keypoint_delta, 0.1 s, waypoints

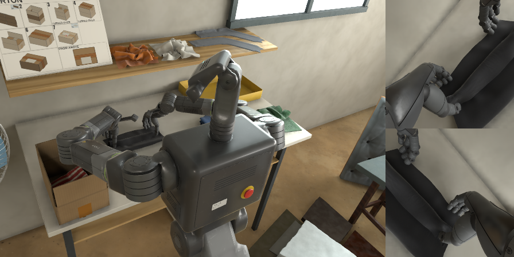R -105 984 1282, 4 100 -4, -73 6 68, 56, tips 15 11 125, 21 82 126, 4 82 125, -13 83 122, -28 85 109. L -270 985 1177, 1 100 -6, 29 -6 -95, 56, tips 15 -12 124, 21 -82 125, 4 -82 125, -12 -82 121, -28 -85 109. Base. Camera 1805, 6 60 80, 99 -10 0

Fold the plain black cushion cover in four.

R492499512500498500507500494t500501500i500500500m500500500r500499500l500500500 L493499513501498499503500491t500499500i500500500m500501500r500500500l501501500 B500499500
